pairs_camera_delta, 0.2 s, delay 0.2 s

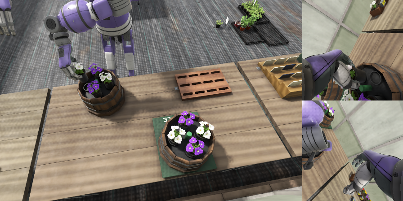R -554 -296 605, -31 62 72, 43 77 -47, 77, tips 15 1 124, 21 93 125, 4 92 125, -13 93 122. L -364 -138 767, 40 52 76, 15 -85 51, 48, tips 15 -14 125, 21 -76 125, 3 -78 126, -13 -73 121. Base. Camera 838, -3 -51 -86

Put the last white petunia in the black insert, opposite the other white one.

R: position x=-30 y=-10 z=-14 rotation rx=+0.1 ry=-0.1 rz=+0.2 grip=+1 thumb thumb_x=+0 thumb_y=-1 thumb_z=+0 index index_x=+0 index_y=+1 index_z=+0 middle middle_x=+0 middle_y=+0 middle_z=+0 ring ring_x=+0 ring_y=+0 ring_z=+0 | L: position x=-6 y=+26 z=+50 rotation rx=-0.1 ry=-2.2 rz=-3.6 grip=-15 thumb thumb_x=+0 thumb_y=-8 thumb_z=-1 index index_x=+0 index_y=+3 index_z=+0 middle middle_x=+0 middle_y=+3 middle_z=-1 ring ring_x=+0 ring_y=+2 ring_z=-1 | base forward=+0 left=+0 turn_left=+0.0
